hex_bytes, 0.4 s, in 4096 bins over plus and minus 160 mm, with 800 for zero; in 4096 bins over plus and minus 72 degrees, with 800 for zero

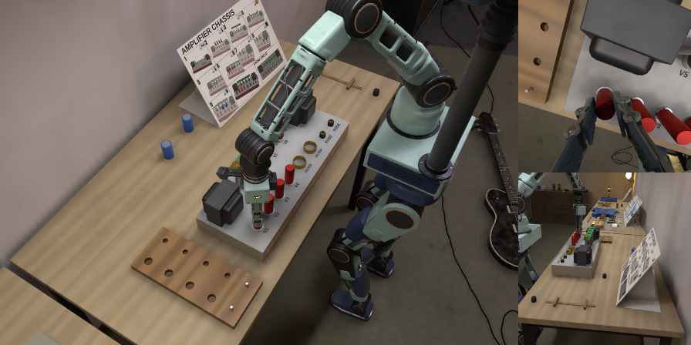R -11 1094 711, 1 100 1, -8 -1 100, 26. Base. Camera 2040, 0 79 62, 100 0 0

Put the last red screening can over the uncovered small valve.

7F97FE7B67FF7FF7F3B31800800800
